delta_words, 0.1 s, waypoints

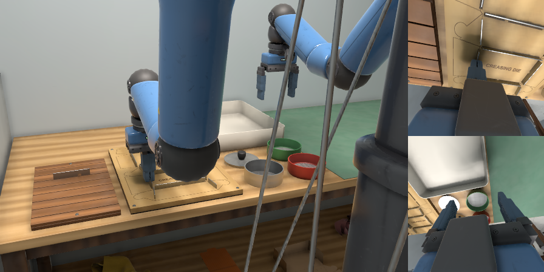R 223 294 1156, 0 100 0, 95 0 33, 94. L -130 426 860, 0 100 0, 93 0 36, 1. Base. Camera 446, 0 35 94, 100 -1 0

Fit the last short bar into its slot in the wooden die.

R near 1 tipleft 1 L down 4 cw 1 close 1 B500499500
